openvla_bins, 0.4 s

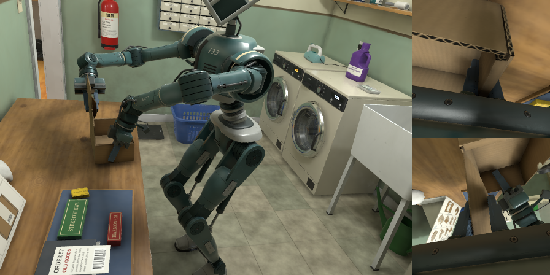R -430 -110 1233, 21 92 -34, 92 -6 40, 22. L -339 69 1170, -45 85 29, 36 47 -81, 9. Base. Camera 1463, 14 -88 -45

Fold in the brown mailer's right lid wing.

128 128 128 128 127 128 0 128 128 128 128 128 128 11 128 128 128
